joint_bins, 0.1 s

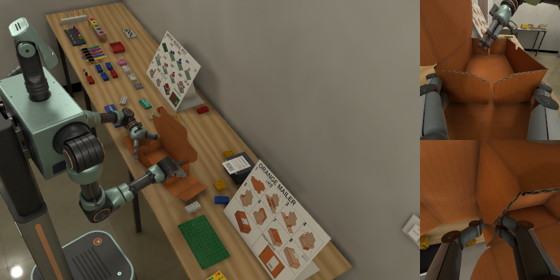R joints -3 -7 100 17 -63 -104, 528 -119 805, 55 35 -76, -23 94 27, 1, tips 0 -11 145, 12 8 147, -12 5 146. L joints 23 7 41 82 -88 -27, 498 80 794, 2 -97 -24, -100 -1 -2, 126, tips 0 84 141, 12 -81 143, -12 -78 144. Torso joints 744. Base. Camera -194 -1079 2158, 49 53 -69, 77 -63 6

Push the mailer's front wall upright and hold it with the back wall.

128 128 136 128 120 130 10 128 127 128 128 130 128 128 130 128 128 128 128 128 128 128 255 128 128 128 128 128 128 128 128 128 128 128 128 128
